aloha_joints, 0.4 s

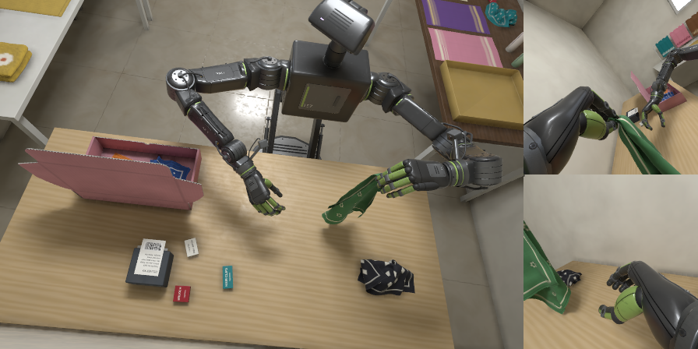R joints 106 68 -111 118 77 -13 65, 500 -134 189, 11 75 -65, 95 10 28, 40, tips 15 19 125, 21 74 126, 4 74 125, -13 75 121, -28 77 109. L joints 100 37 -55 70 132 -73 -37, 510 91 442, 9 -60 -80, -11 79 -61, 0, tips 13 -39 124, 22 -49 125, 4 -49 126, -13 -47 121, -28 -49 110. Torso joints 327. Base. Camera 835 -256 1082, -43 5 -90, -8 99 10
[1.749, 0.640, -0.956, 1.214, 2.311, -1.276, -0.642, 0.00, 0.013, -0.039, 0.124, 0.022, -0.049, 0.125, 0.004, -0.049, 0.126, -0.013, -0.047, 0.121, -0.028, -0.049, 0.110, 1.848, 1.182, -1.932, 2.052, 1.350, -0.221, 1.135, 0.42, 0.015, 0.019, 0.125, 0.021, 0.074, 0.126, 0.004, 0.074, 0.125, -0.013, 0.075, 0.121, -0.028, 0.077, 0.109, 0.327, 0.000, 0.000, 0.000]

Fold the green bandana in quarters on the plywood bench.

[1.794, 0.476, -0.921, 0.886, 2.391, -1.586, -0.840, 0.00, 0.019, -0.072, 0.108, 0.019, -0.032, 0.117, 0.005, -0.038, 0.120, -0.013, -0.047, 0.121, -0.028, -0.049, 0.109, 1.799, 1.130, -1.878, 2.038, 1.338, -0.264, 1.362, 0.42, 0.015, 0.019, 0.125, 0.021, 0.075, 0.126, 0.004, 0.074, 0.126, -0.013, 0.075, 0.121, -0.028, 0.077, 0.109, 0.327, 0.000, 0.000, 0.000]
